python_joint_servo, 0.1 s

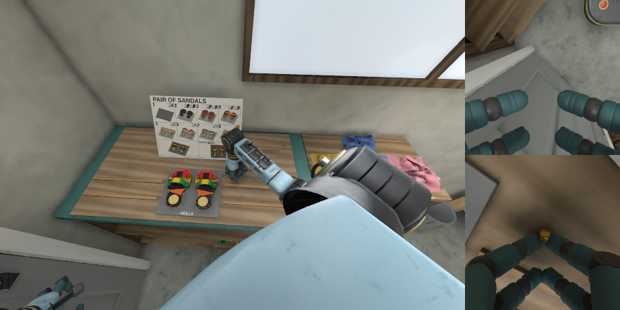R joints 6 17 -1 90 19 -104 98, 395 -314 886, -16 2 -99, -11 -99 0, 3, tips 19 -9 131, 19 11 131, -19 6 130, -19 -7 130. L joints -18 8 13 128 13 -101 -6, 343 315 962, 17 0 -98, -98 0 -17, 22, tips 19 19 109, 19 -19 109, -19 -19 109, -19 19 109. Torso joints 873. Base. Head -40 53. Camera 109 -48 1565, 46 -39 -80, -64 -77 0
right.servo_j([0.096, 0.303, -0.023, 1.571, 0.330, -1.817, 1.702])
right.gripper.move(0.003)
right.move_thumb(0.019, -0.009, 0.131)
right.move_index(0.019, 0.011, 0.131)
right.move_middle(-0.019, 0.006, 0.130)
right.move_ring(-0.019, -0.007, 0.130)
left.servo_j([-0.321, 0.139, 0.226, 2.233, 0.230, -1.762, -0.097])
left.gripper.move(0.022)
left.move_thumb(0.019, 0.019, 0.109)
left.move_index(0.019, -0.019, 0.109)
left.move_middle(-0.019, -0.019, 0.109)
left.move_ring(-0.019, 0.019, 0.109)
torso.move(0.873)
base.move(0.000, 0.000, 0.000)
head.move(-0.697, 0.926)

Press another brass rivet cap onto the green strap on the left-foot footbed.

right.servo_j([0.089, 0.291, 0.011, 1.571, 0.324, -1.820, 1.753])
right.gripper.move(0.000)
right.move_thumb(0.019, -0.005, 0.130)
right.move_index(0.019, 0.006, 0.130)
right.move_middle(-0.019, 0.003, 0.129)
right.move_ring(-0.019, -0.003, 0.129)
left.gripper.move(0.021)
left.move_middle(-0.019, -0.018, 0.109)
left.move_ring(-0.019, 0.018, 0.108)
head.move(-0.695, 0.926)
